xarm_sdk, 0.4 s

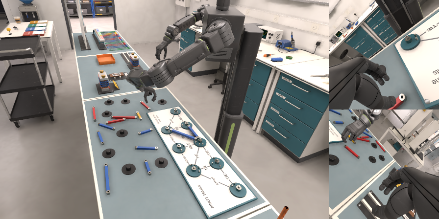R 381 -278 223, 0 0 -100, 76 65 0, 31, tips 13 17 105, 20 61 106, 5 61 105, -9 34 55, -18 33 50. L 411 66 67, -1 0 -100, 77 64 -1, 31, tips 13 -18 104, 20 -61 106, 5 -61 105, -8 -34 56, -18 -33 50. Base. Camera 223 1159 737, 7 -83 -55, -99 -11 3
right.set_servo_cartesian([381.5, -277.8, 222.8, 179.9, -0.2, 130.3])
right.set_gripper_position(324)
right.move_thumb(12.8, 17.5, 104.8)
right.move_index(19.8, 61.1, 105.6)
right.move_middle(5.2, 60.6, 105.2)
right.move_ring(-8.6, 34.1, 55.4)
right.move_little(-18.2, 32.9, 50.1)
left.set_servo_cartesian([411.0, 65.5, 67.4, -179.7, -0.2, 129.8])
left.set_gripper_position(323)
left.move_thumb(12.6, -17.7, 104.4)
left.move_index(20.0, -60.9, 105.5)
left.move_middle(5.0, -60.9, 105.5)
left.move_ring(-8.2, -33.7, 56.0)
left.move_little(-17.7, -33.2, 49.8)
base.move(0.0, 0.0, 0.0)

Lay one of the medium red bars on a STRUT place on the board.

right.set_servo_cartesian([381.4, -278.1, 222.7, 179.9, -0.2, 130.3])
right.set_gripper_position(323)
right.move_thumb(12.9, 16.9, 104.4)
right.move_index(19.6, 61.5, 105.4)
right.move_middle(5.0, 60.8, 105.2)
right.move_ring(-8.6, 34.2, 55.2)
right.move_little(-18.0, 32.9, 50.1)
left.set_servo_cartesian([443.1, 37.3, 44.5, -180.0, 0.1, 131.7])
left.set_gripper_position(324)
left.move_thumb(12.5, -18.1, 104.2)
left.move_index(19.7, -61.1, 105.3)
left.move_middle(4.7, -61.3, 105.3)
left.move_ring(-8.2, -33.8, 56.1)
left.move_little(-17.7, -33.4, 50.0)
base.move(0.0, -0.1, 0.0)
